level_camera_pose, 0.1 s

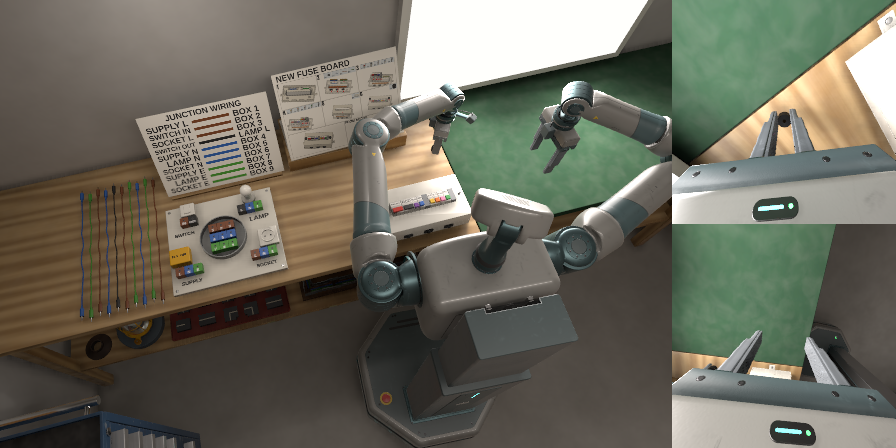R 598 1195 852, 0 100 0, 25 0 -97, 80. L 322 1372 1031, 0 100 0, -26 0 -97, 22. Base. Camera 1408, -3 88 47, 100 3 0
R649799463500600500525500403080 L580843508500600500474500403022 B500500500

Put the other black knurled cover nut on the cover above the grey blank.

L582830498500600500492500400000
